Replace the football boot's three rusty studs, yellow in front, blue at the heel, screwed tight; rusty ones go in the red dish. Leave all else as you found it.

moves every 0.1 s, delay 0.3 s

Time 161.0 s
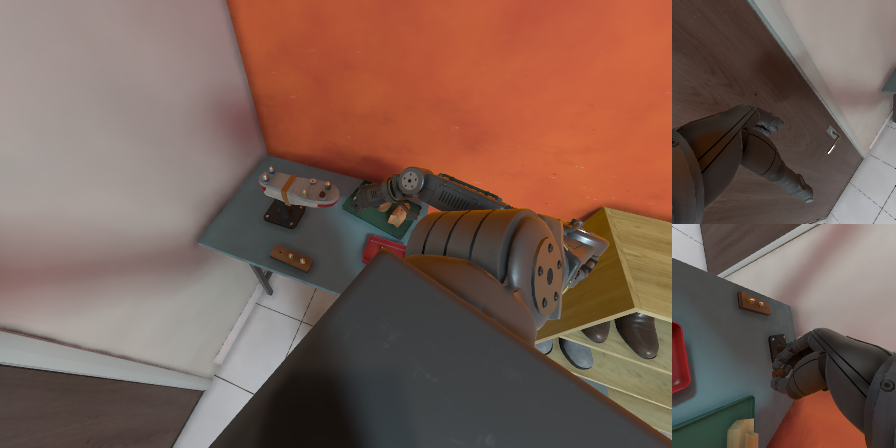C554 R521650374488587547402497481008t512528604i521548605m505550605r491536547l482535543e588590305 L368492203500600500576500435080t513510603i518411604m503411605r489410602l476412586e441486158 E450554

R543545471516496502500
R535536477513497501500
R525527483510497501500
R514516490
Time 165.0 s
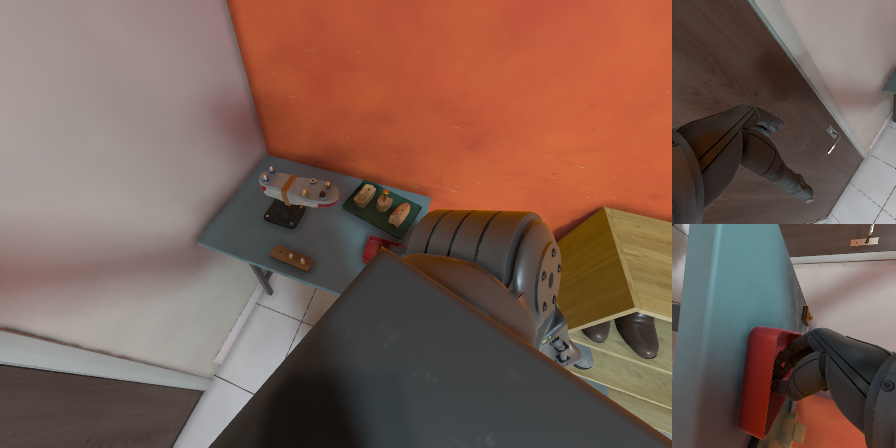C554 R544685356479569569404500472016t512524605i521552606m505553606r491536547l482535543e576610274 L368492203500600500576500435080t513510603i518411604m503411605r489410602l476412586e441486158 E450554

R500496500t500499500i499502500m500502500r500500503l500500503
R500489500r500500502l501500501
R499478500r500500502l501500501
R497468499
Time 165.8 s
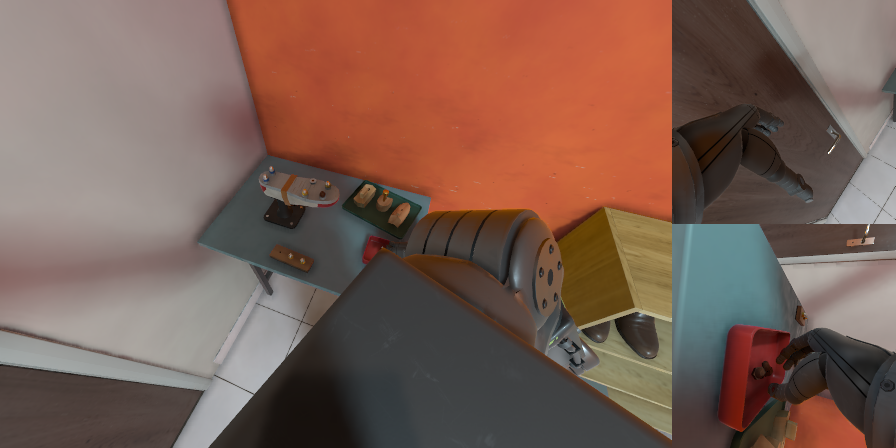C554 R544677355480569569404500472027t512520604i520559605m505559605r492534555l482533549e579608272 L368492203500600500576500435080t513510603i518411604m503411605r489410602l476412586e441486158 E450554

R443493497483500495500
R436494497481500495500
R433494496480500495500
R432494496479500495500
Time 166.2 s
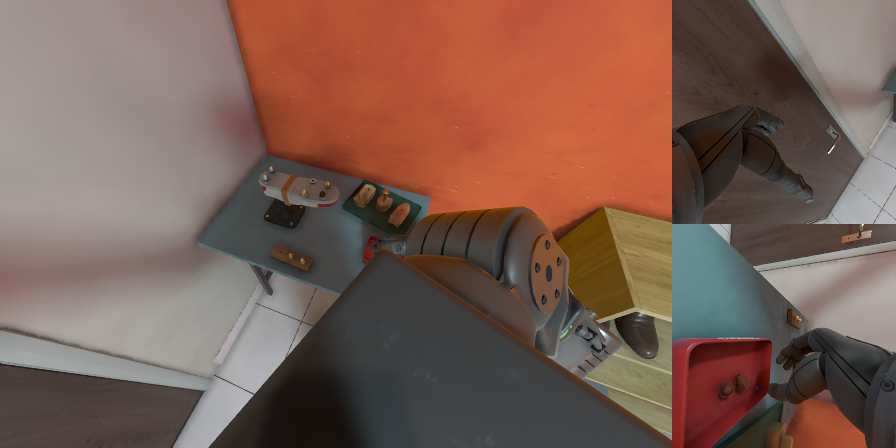C554 R533672355483577561404501472027t512520604i520559605m505559605r492534556l482533550e585603275 L368492203500600500576500435080t513510603i518411604m503411605r489410602l476412586e441486159 E450554

R432494496479500494500
R432494497479500494500
R433494497479500494500
R433494497479501494500
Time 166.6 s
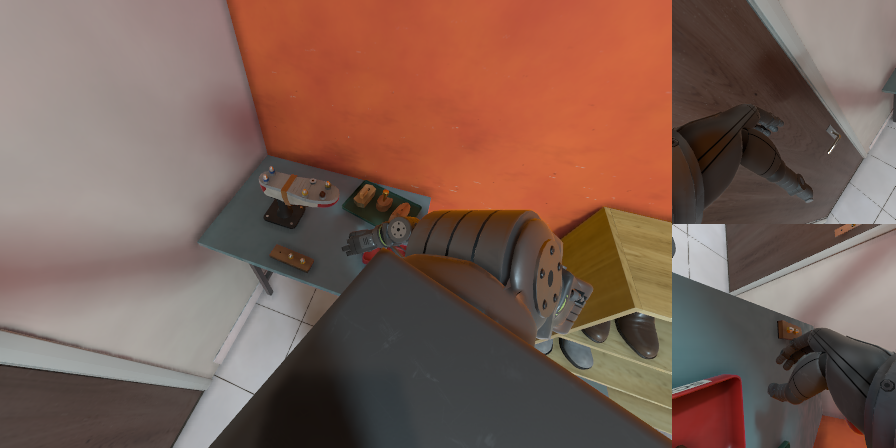C554 R511671353488590542404500472027t512520604i520559605m505559605r492534556l482533550e584602290 L368492203500600500576500435080t513510603i518411604m503411605r489410602l476412586e441486158 E450554

R435494497480500494500
R438494497481500495500
R447495498484500496500
R459496498487500497500
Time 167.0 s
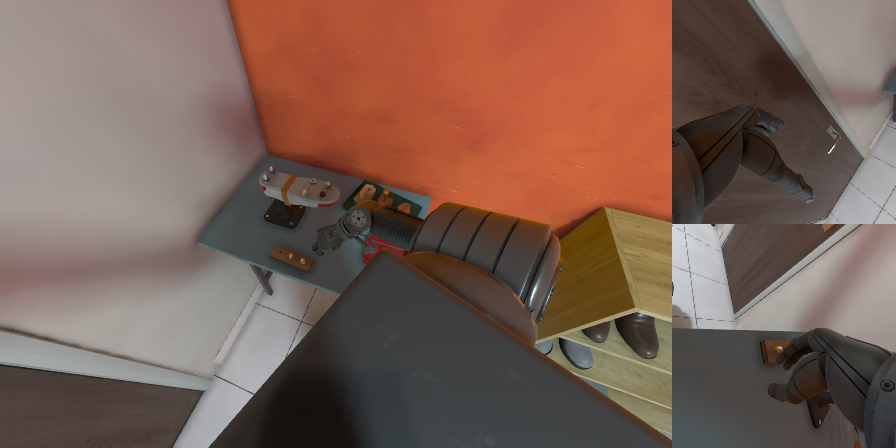C554 R490670351495598520404501472027t512520604i520559605m505559605r492534556l482533550e572608305 L368492203500600500576500435080t513510603i518411604m503411605r489410602l476412586e442486158 E450554

R474497498492500498500
R487498498
R495499499498500500500
hold
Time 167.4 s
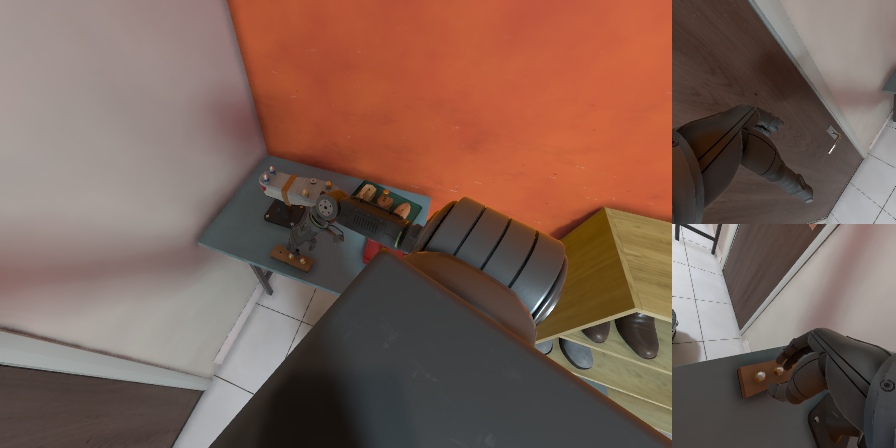C554 R473669350500600503404501472027t512520604i520559605m505559605r492534556l482533550e555612314 L368492203500600500576500435080t513510603i518411604m503411605r489410602l476412586e442486158 E450554

hold
hold
hold
R501499499
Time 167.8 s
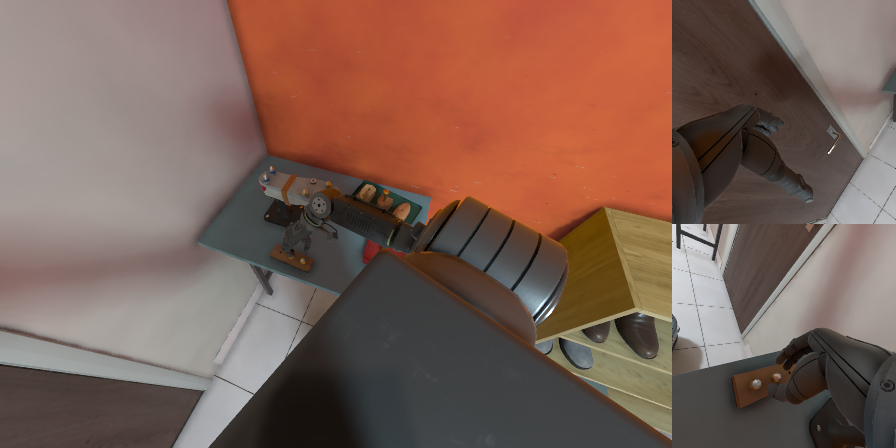C554 R471669350501600500404501472027t512520604i520559605m505559605r492534556l482533550e551613316 L368492203500600500576500435080t513510603i518411604m503411605r489410602l476412586e442486158 E450554

hold
hold
hold
hold
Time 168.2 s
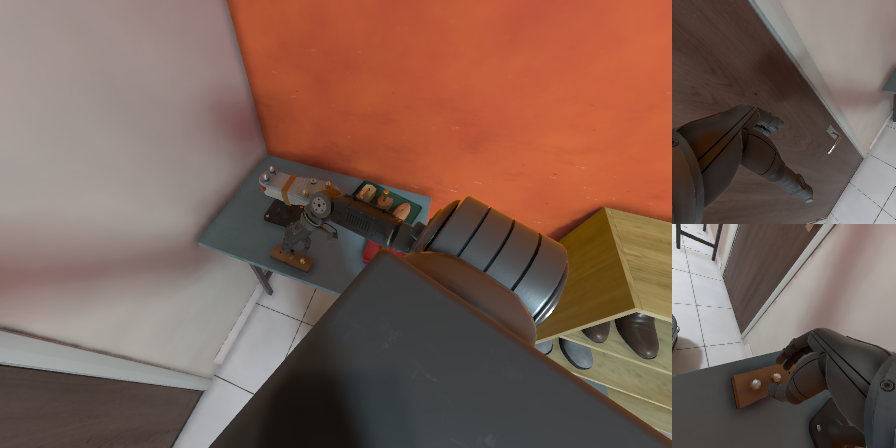C554 R471669349501600500404501472027t512520604i520559605m505559605r492534556l482533550e551613316 L368492203500600500576500435080t513510603i518411604m503411605r489410602l476412586e442486158 E450554

R502507499
R503514498
R503521498500500501500
R502524498
R502524498
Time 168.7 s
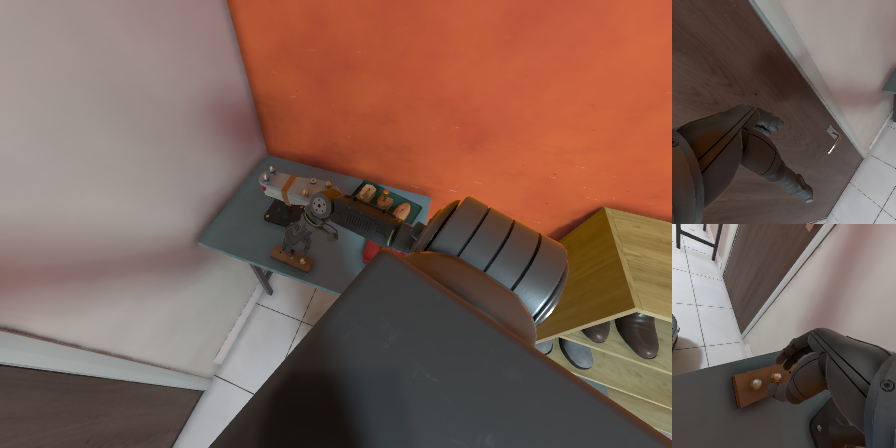C554 R471670349501600500404501472027t512520604i520559605m505559605r492534556l482533550e551613316 L368492203500600500576500435080t513510603i518411604m503411605r489410602l476412586e442486158 E450554

R501523498
R501520499
R501517499
R501511499501500500500
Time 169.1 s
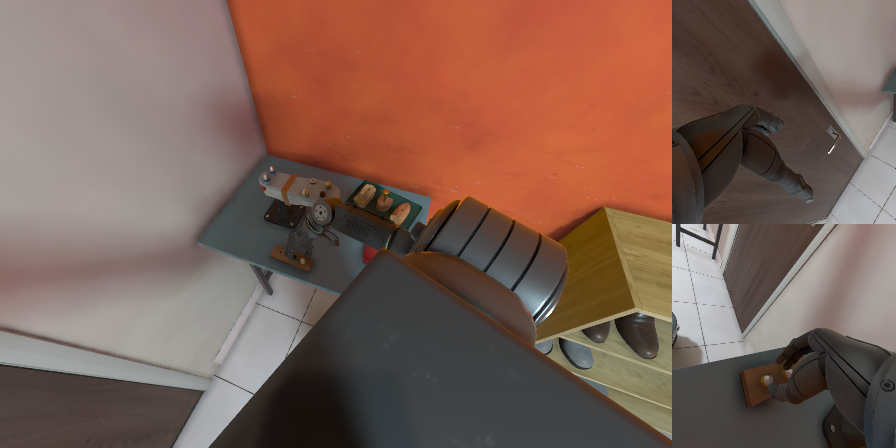C554 R472677349500600500404500472027t512520604i520559605m505559605r492534556l482533550e549615314 L368492203500600500576500435080t513510603i518411604m503411605r489410602l476412586e442486158 E450554

hold
hold
Rt500503500i500497500m500497500
Rt500505500i500495500m500495500
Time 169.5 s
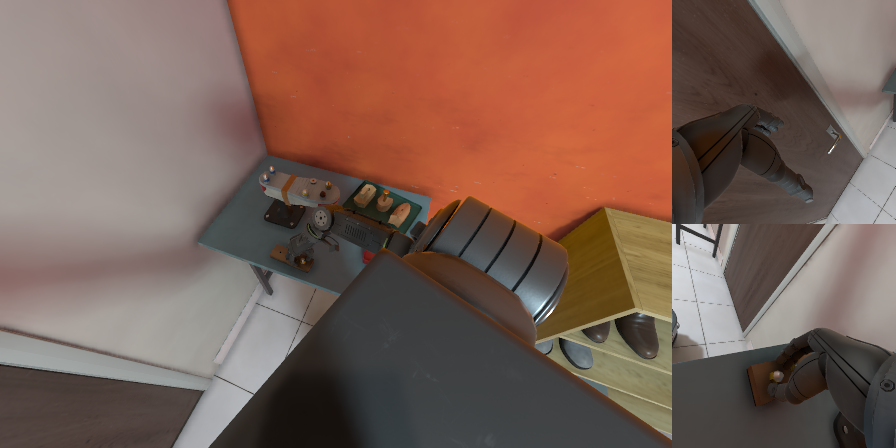C554 R472683349500600500404500472027t512520604i520559605m505559605r492534556l482533550e547616313 L368492203500600500576500435080t513510603i518411604m503411605r489410602l476412586e442486158 E450554

Ri500495500m500495500
Rt500504500i500494500m500495500
Rt500504500i500494500m500495500
Rt500504500i500494500m500495500
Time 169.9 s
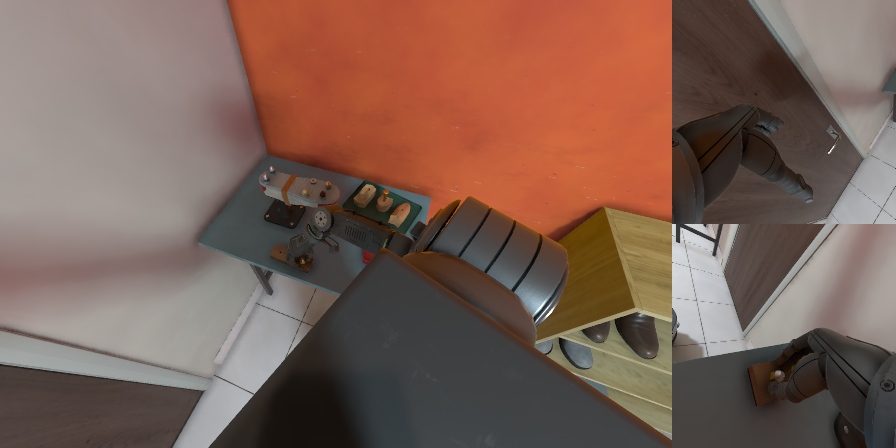C554 R472683349500600500404500472021t512523604i520556605m505556605r492534556l482533550e547616313 L368492203500600500576500435080t513510603i518411604m503411605r489410602l476412586e442486158 E450554

Rt500504500i500494500m500495500
Rt500499500i500494500m500499500
Rt501504499i500498499m500498499
R501500500t501510497i499497498m500496498r500500498l500500499
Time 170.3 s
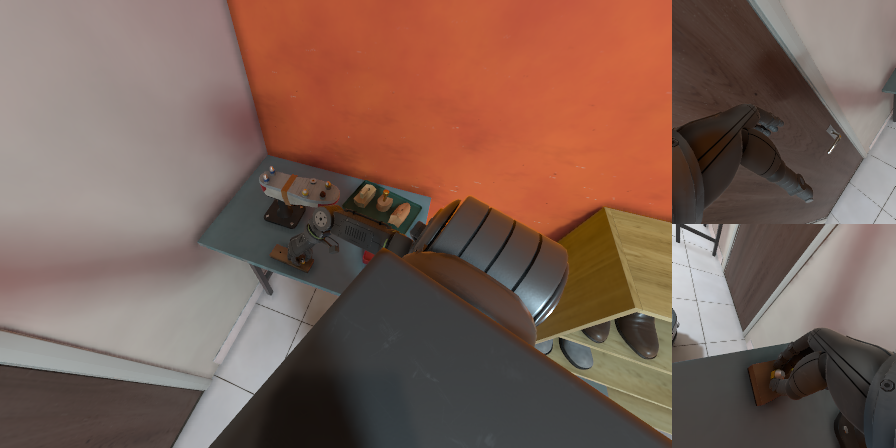C554 R472683349500600500404500472012t512526605i520550606m505551606r492534556l482533550e547616313 L368492203500600500576500435080t513510603i518411604m503411605r489410602l476412586e442486158 E450554

Rt502514496m500495497l501500498
Rt501510497m500496498r500500497
Ri499496499m500495498l501500498
Rt500508498r500500498l500500498
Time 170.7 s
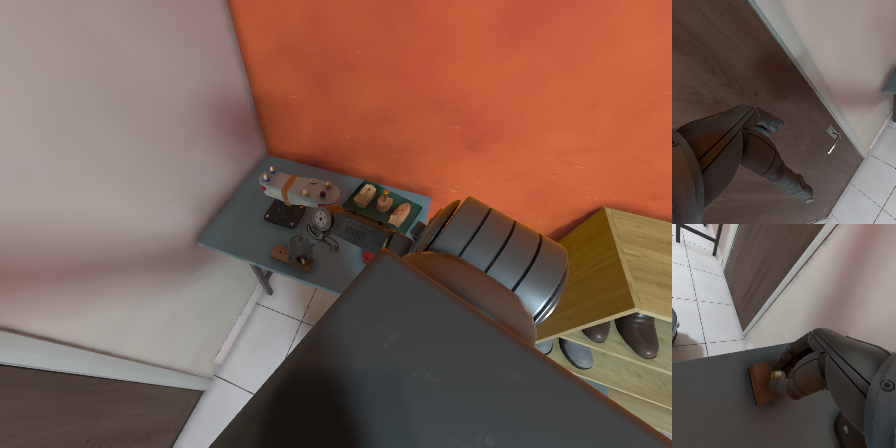C554 R472683349500600500404500472010t513526605i520548605m505550606r492534555l482533549e547616313 L368492203500600500576500435080t513510603i518411604m503411605r489410602l476412586e442486158 E450554

Rr500500498l500500498
hold
Rr500500498l500500498
hold
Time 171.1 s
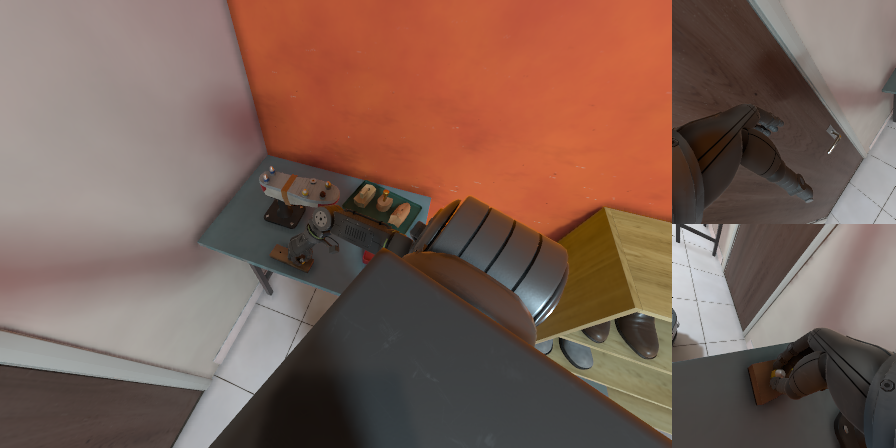C554 R472683349500600500404500472009t513527604i520548606m505550606r492534552l482533547e547616313 L368492203500600500576500435080t513510603i518411604m503411605r489410602l476412586e442486158 E450554

hold
R501496500r500501498l500501499
R501491500
R501485500
R501478500
R502468502
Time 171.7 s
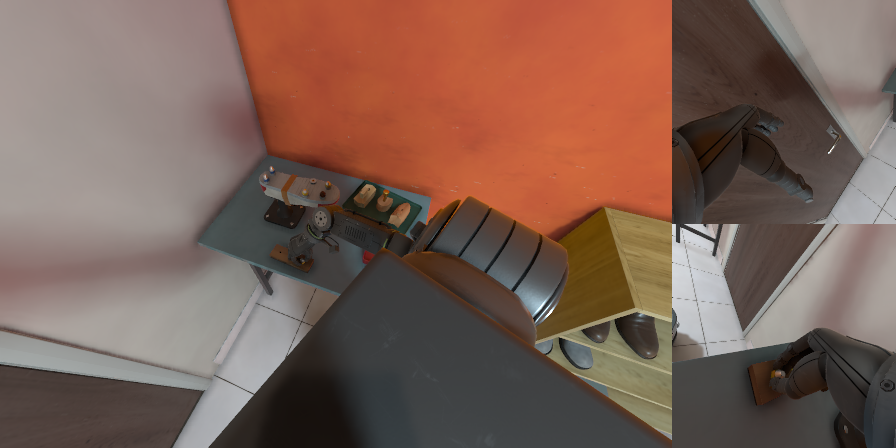C554 R472683349500600500404500472010t513527605i520548606m505550605r492534550l482533545e547616313 L368492203500600500576500435080t513510603i518411604m503411605r489410602l476412586e442486158 E450554

R504457506500501500500t499509497r500501499l500501499
R510449515500504500500e517488510
R515445522499507500500t499510497m500494498
R519443529499509500500t500511497i499495498
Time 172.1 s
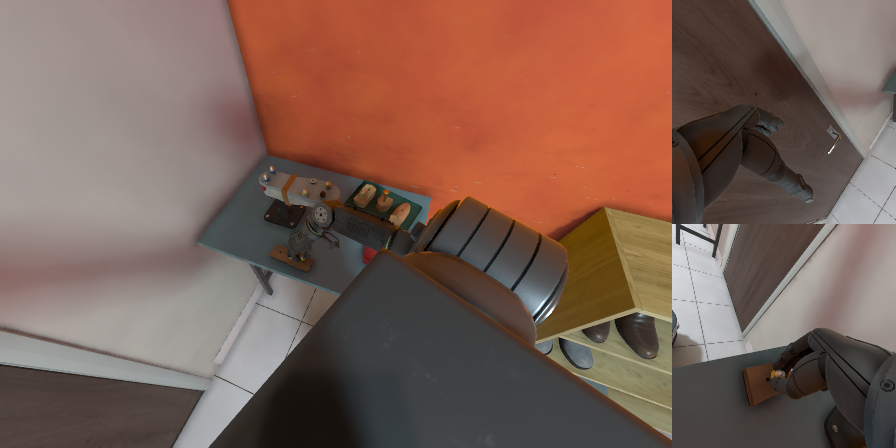C554 R472676349500600501404500472009t513527605i520548606m505550606r492535548l482534544e550614314 L368492203500600500576500435080t513510603i518411604m503411605r489410602l476412586e442486158 E450554

R520442532500509500500t501512496i499494498m500493497e523472524
R521441534500509500500e523468526
R521441534500509500500i499495498r500501499e523461529
R520441534500509500500e521460527
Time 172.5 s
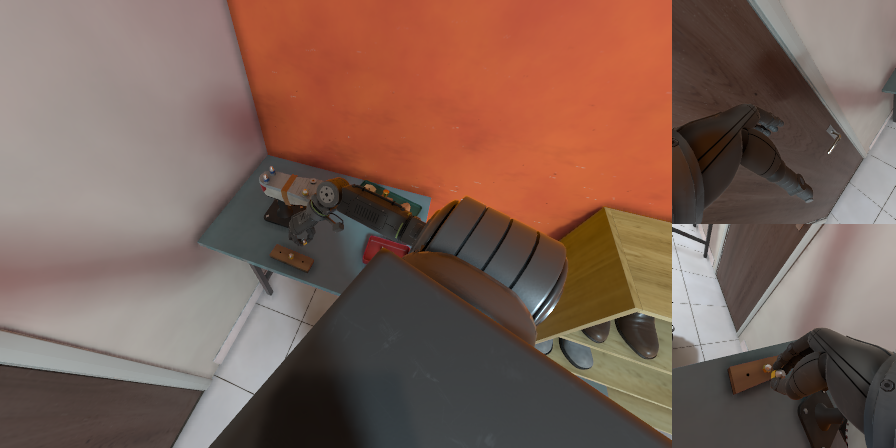C554 R475659355500600500402500478009t512527604i520548606m506550606r492536548l482535543e556610318 L368492203500600500576500435080t513510603i518411604m503411605r489410602l476412586e442486158 E450554

R519443535500510500500e519456528
R515449541500511500500e511459527
R510459548500512500500e499469525
R501476554500513500500
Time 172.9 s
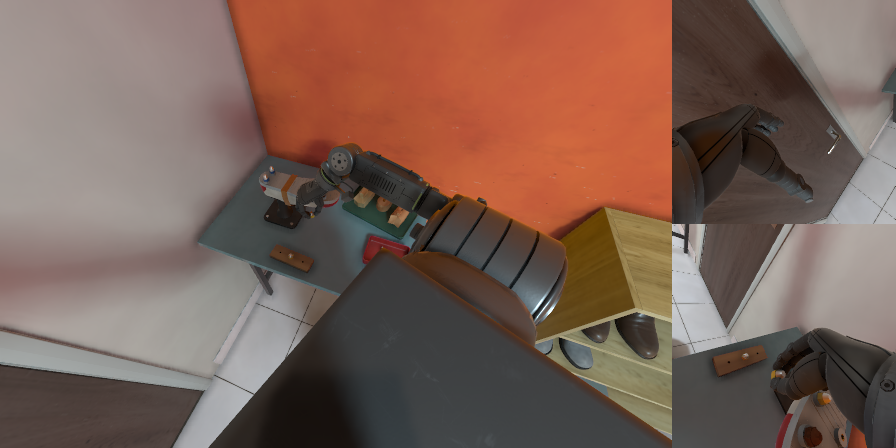C554 R482641366500600501401500488009t512527604i520548605m506550606r492536547l482535543e563599326 L368492203500600500576500435080t513510603i518411604m503411605r489410602l476412586e442486158 E450554

R494492556500513500500
R487507551500512500500
R485516544500510500500
R487520530501507500500
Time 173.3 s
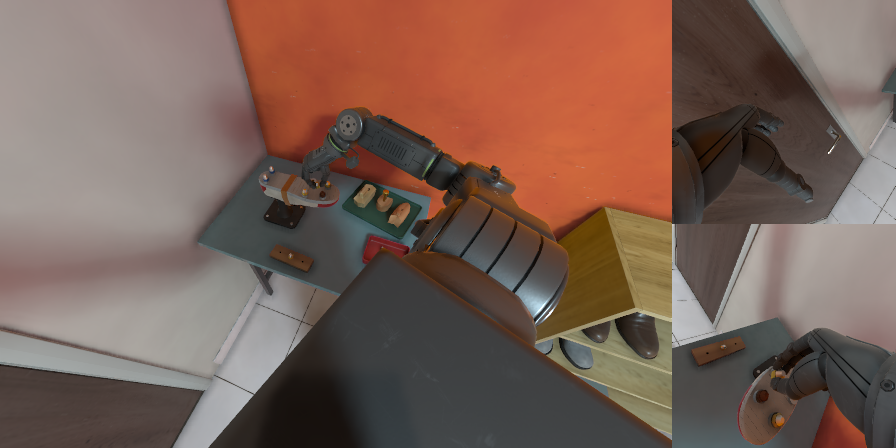C554 R485626381500600500400500501009t512527604i520548605m506550606r492536547l482535543e564588335 L368492203500600500576500435080t513510603i518411604m503411605r489410602l476412586e441486158 E450554

R492519517
R496514507
hold
Rm499492496
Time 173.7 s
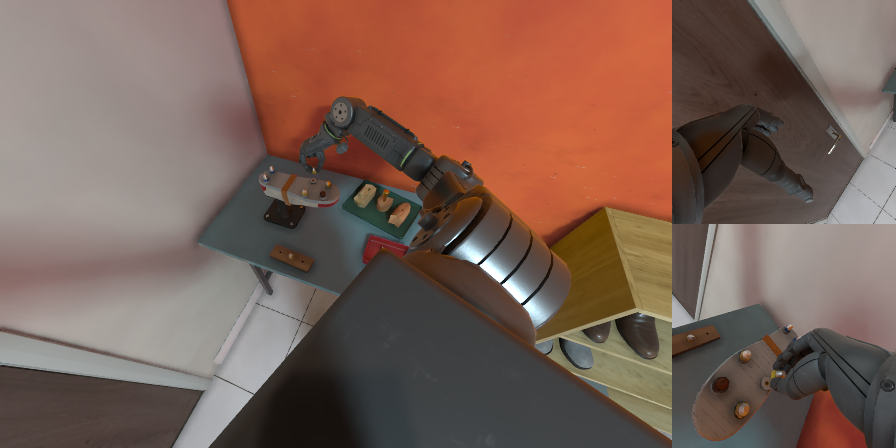C554 R482629396500600499401500513009t512527604i520548605m506550606r492536547l482535543e552589339 L368492203500600500576500435080t513510603i518411604m503411605r489410602l476412586e442486158 E450554

hold
hold
hold
hold
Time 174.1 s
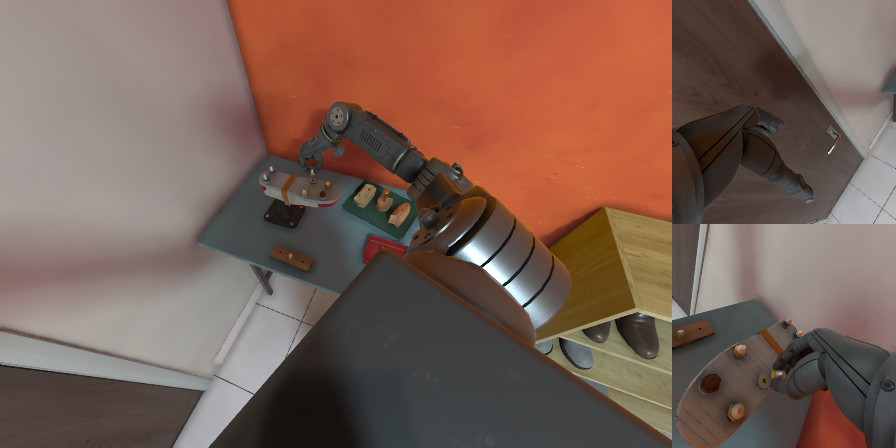C554 R480633398500600500401500514009t512527604i520548605m506550606r492536547l482535543e549591339 L369492203500600500576500435080t513510603i518411604m503411605r489410602l476412586e442486158 E450554

hold
hold
hold
R501499498
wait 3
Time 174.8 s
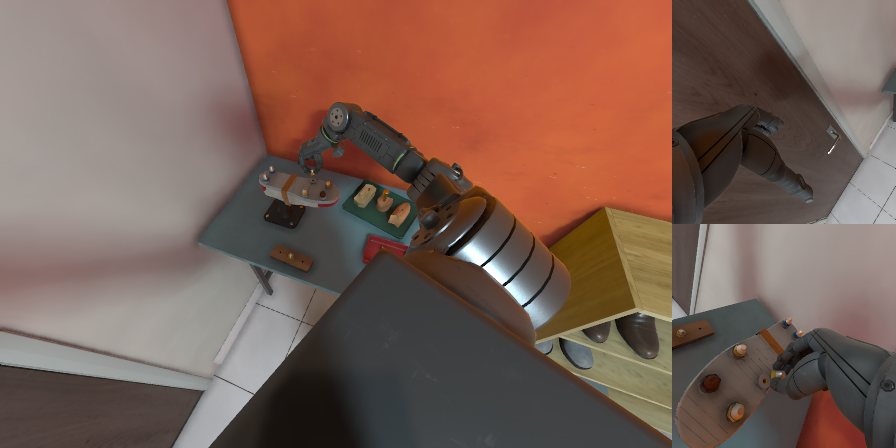C554 R480633398500600500401500514009t513527604i520547605m505550605r492536547l482535543e549591339 L368492203500600500576500435080t513510603i518411604m503411605r489410602l476412586e442486158 E450554

R501505498501500501500
R501510498
R501513497502500501500
R501512498
R501510498
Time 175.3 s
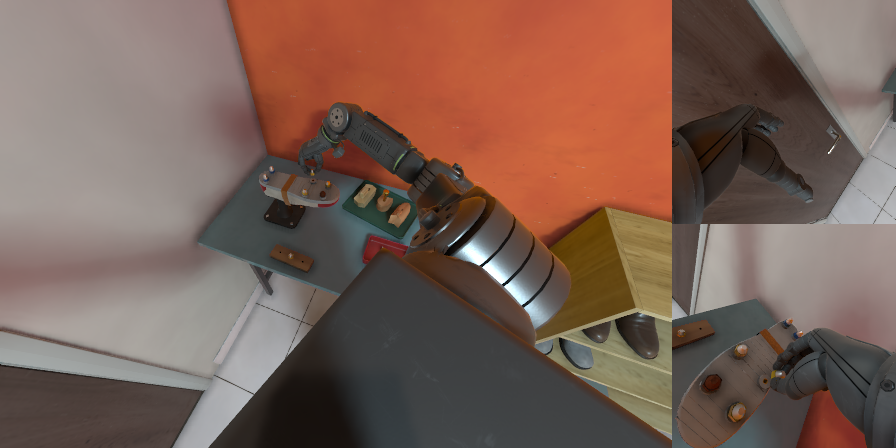C554 R480633398500600501401500514009t513527604i520547605m505550605r492536547l482535543e549591339 L368492203500600500576500435080t513510603i518411604m503411605r489410602l476412586e442486158 E450554

R501507499
R501506499
R501505499500501500500
R500503499500506500500
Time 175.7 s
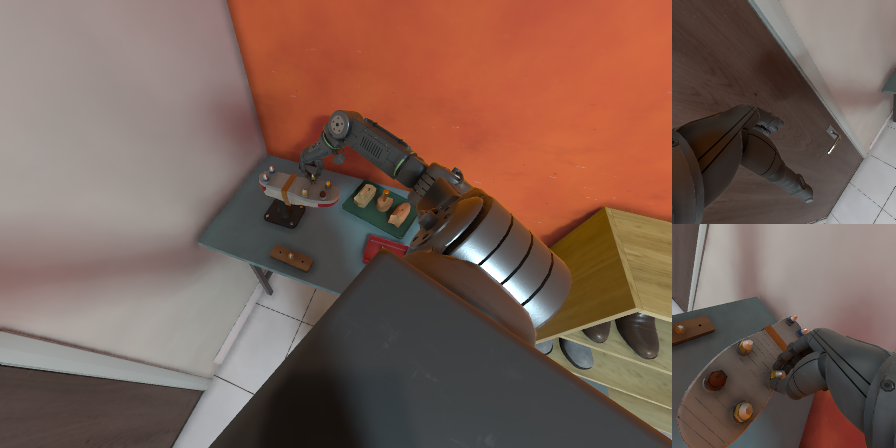C554 R481638398499600502401499514009t513527604i520547605m505550605r492536547l482535543e550593338 L368492203500600500576500435080t513510603i518411604m503411605r489410602l476412586e442486158 E450554

R500501499500513500500
R501500499501526500500i499497499
R501500499501538500500
R501500499500547500500
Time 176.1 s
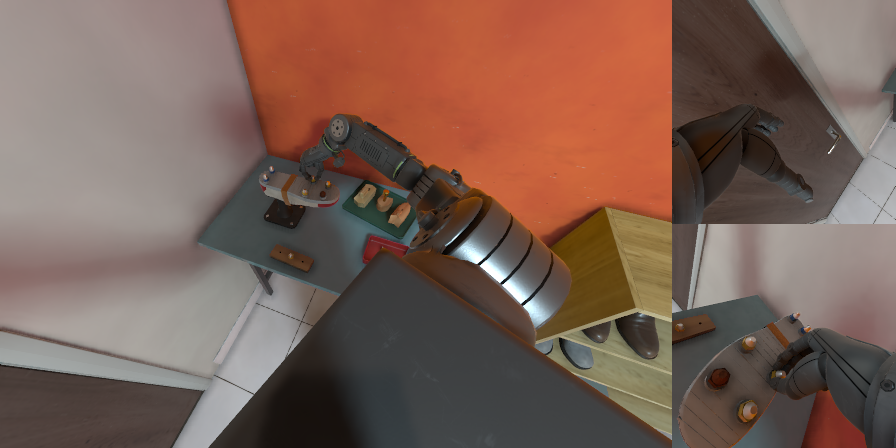C554 R481640398499600502401499516008t513527604i520547605m505550605r492536547l482535543e550593337 L368492203500600500576500435080t513510603i518411604m503411605r489410602l476412586e442486158 E450554

R500500499500551501500e502516485
R500500499500552501500
R500500499501550500500
R500499499501540500500
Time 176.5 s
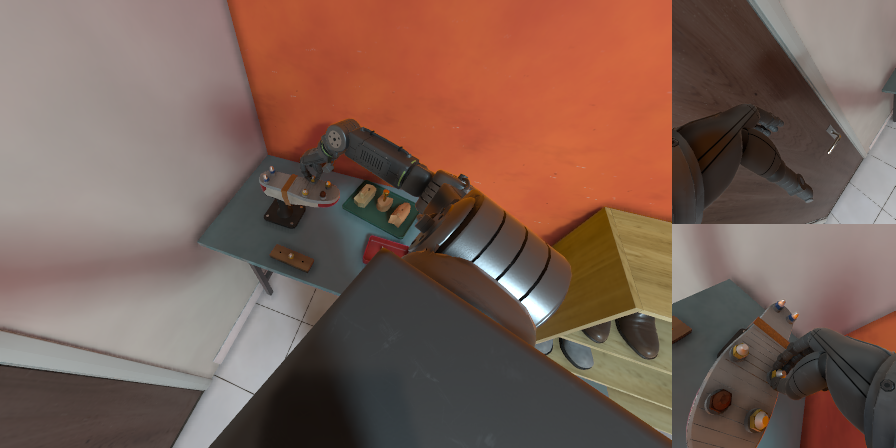C554 R481640398501600502413500549009t513528604i520548605m505551605r492536547l482535543e554595335 L368492203500600500576500435080t513510603i518411604m503411605r489410602l476412586e442486158 E450554

R500498499501528500500
R501497499501515500500
R501495499
hold
